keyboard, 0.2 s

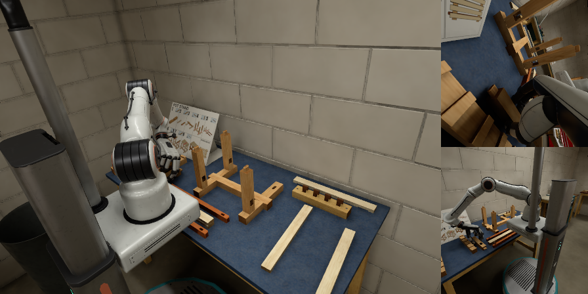R -364 774 1165, -33 87 -37, 74 0 -67, 30, tips 21 41 176, 34 92 178, 8 91 178, -14 57 87, -30 57 78. Base. Camera 804, -5 47 88, 100 10 0

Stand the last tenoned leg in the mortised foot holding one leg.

> x15 thumb -1 1 0 ring 0 1 -1 little 0 1 -2
